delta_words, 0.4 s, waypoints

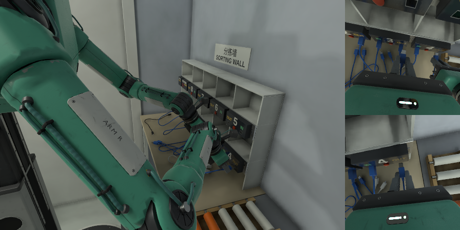R 216 499 588, 51 85 16, 28 0 -96, 15. L 151 435 717, 55 82 16, 29 0 -96, 15. Base. Camera 605, 0 42 91, 100 -1 0

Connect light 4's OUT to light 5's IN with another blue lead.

R right 13 away 4 tipaway 0 close 15 L right 0 close 15 B500500500
